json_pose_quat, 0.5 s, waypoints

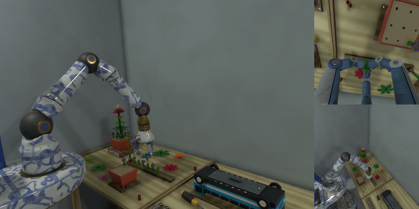R 512 -89 130, 2 -1 -100, 33 94 0, 7, tips 0 -12 132, 10 5 133, -10 5 133. Base. Camera -190 -902 599, 69 70 -18, 70 -71 -6
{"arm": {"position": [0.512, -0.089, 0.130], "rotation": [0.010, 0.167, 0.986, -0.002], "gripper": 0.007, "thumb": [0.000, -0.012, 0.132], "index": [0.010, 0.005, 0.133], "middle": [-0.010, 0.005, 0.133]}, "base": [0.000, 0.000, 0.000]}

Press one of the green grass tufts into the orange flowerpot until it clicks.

{"arm": {"position": [0.424, -0.046, 0.116], "rotation": [0.002, 0.155, 0.988, -0.002], "gripper": 0.000, "thumb": [0.000, -0.008, 0.130], "index": [0.003, 0.002, 0.128], "middle": [-0.003, 0.002, 0.128]}}
